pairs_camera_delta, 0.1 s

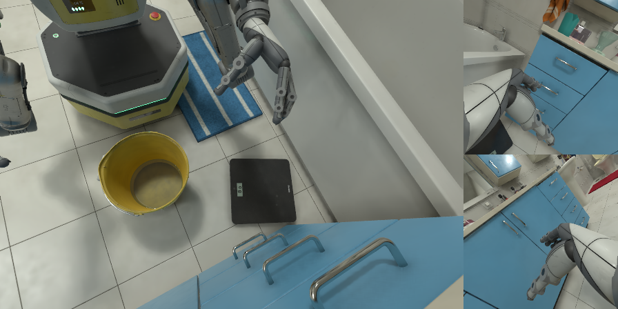R -435 50 344, 70 71 6, -64 67 -37, 104, tips 9 -10 133, 25 112 135, 7 113 135, -11 113 131. L 31 -98 403, -44 89 9, -89 -45 9, 104, tips 9 10 133, 25 -112 135, 7 -113 135, -11 -113 131. Camera 995, 15 -32 -93

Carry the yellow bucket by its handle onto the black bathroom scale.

R: position x=+0 y=+0 z=+0 | L: position x=-41 y=+18 z=+4 rotation rx=+2.1 ry=+9.6 rz=+12.0 thumb thumb_x=+0 thumb_y=+0 thumb_z=+0 index index_x=+0 index_y=+0 index_z=+0 middle middle_x=+0 middle_y=+0 middle_z=+0
